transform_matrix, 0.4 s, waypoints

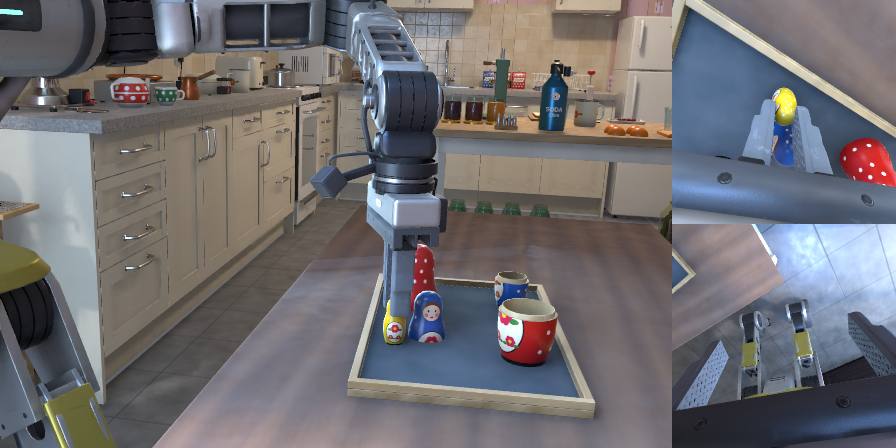R 387 -113 1148, 0 0 -100, 0 -100 0, 110. L 428 232 855, 0 0 -100, -65 76 0, 17. Base. Camera 714 -420 1104, -47 85 -23, 87 49 3
right matrix: 1.000 0.000 0.000 0.387 0.000 -1.000 0.000 -0.113 0.000 0.000 -1.000 1.148; gripper: 0.110
left matrix: -0.763 -0.647 0.000 0.428 -0.647 0.763 0.000 0.232 0.000 0.000 -1.000 0.855; gripper: 0.017
base: 0.000 0.000 0.000

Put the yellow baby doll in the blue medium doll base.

left matrix: -0.768 -0.640 -0.001 0.428 -0.640 0.768 0.000 0.232 0.000 0.001 -1.000 0.878; gripper: 0.000
